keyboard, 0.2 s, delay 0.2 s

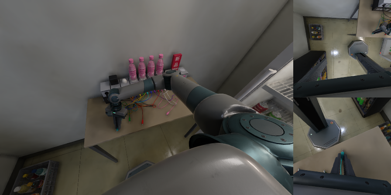R -201 665 287, -8 95 -31, -97 0 26, 12. L -582 179 23, 9 99 -9, 88 -3 47, 128. Base. Head -27 50. Camera 684, 0 76 65, 100 0 0

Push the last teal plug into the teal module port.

R> d21 r42 w9 e8 x12
